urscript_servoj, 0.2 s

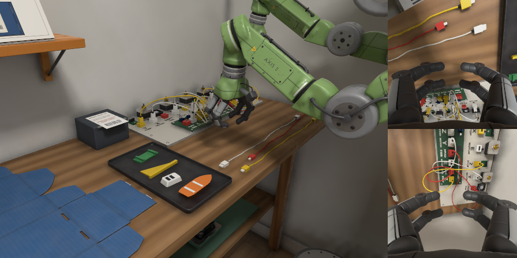R joints -5 -5 92 35 54 -141 58, 566 -156 191, 21 1 -98, 98 2 21, 39, tips 19 -29 131, 18 26 131, -18 26 131, -18 -26 131. L joints 2 -44 79 85 70 -150 -46, 404 180 89, 13 -12 -99, 34 94 -7, 26, tips 19 21 131, 18 -21 131, -18 -21 130, -18 21 131. Torso joints 642. Base. Camera -28 831 416, 60 -69 -41, -75 -66 1
servoj([-0.0905, -0.0903, 1.6091, 0.6044, 0.9426, -2.4559, 1.0173]) # right
rq_move(176) # right
set_thumb([0.019, -0.029, 0.131]) # right
set_index([0.018, 0.026, 0.131]) # right
set_middle([-0.018, 0.026, 0.131]) # right
set_ring([-0.018, -0.026, 0.131]) # right
servoj([0.0397, -0.7640, 1.3869, 1.4879, 1.2195, -2.6258, -0.8107]) # left
rq_move(202) # left
set_thumb([0.019, 0.021, 0.131]) # left
set_index([0.018, -0.021, 0.131]) # left
set_middle([-0.018, -0.021, 0.130]) # left
set_ring([-0.018, 0.021, 0.131]) # left
set_torso([0.642])
set_base([0.000, 0.000, 0.0000])

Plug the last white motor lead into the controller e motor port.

servoj([-0.0865, -0.4004, 1.6890, 0.8915, 0.9839, -2.5551, 1.0736]) # right
rq_move(192) # right
set_thumb([0.019, -0.025, 0.131]) # right
set_index([0.018, 0.022, 0.131]) # right
set_middle([-0.018, 0.022, 0.131]) # right
set_ring([-0.018, -0.022, 0.131]) # right
servoj([0.0381, -0.7604, 1.3840, 1.4874, 1.2164, -2.6242, -0.8112]) # left
set_thumb([0.019, 0.021, 0.130]) # left
set_ring([-0.018, 0.020, 0.130]) # left
set_base([0.000, 0.000, -0.0004])
